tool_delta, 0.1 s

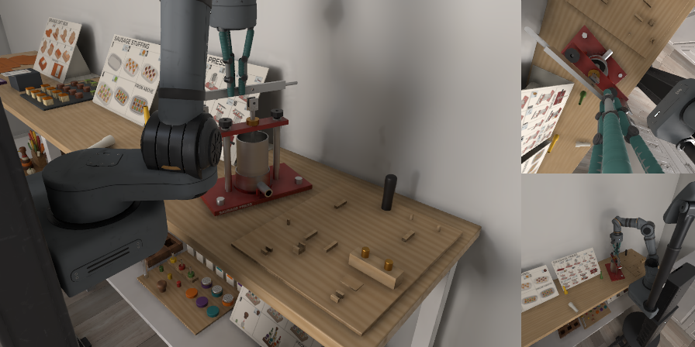R -60 265 906, 0 100 0, 46 0 -89, 15. Base. Camera 546, 0 47 88, 100 0 0

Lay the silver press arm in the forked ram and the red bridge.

R500500501505501500485 B500500500
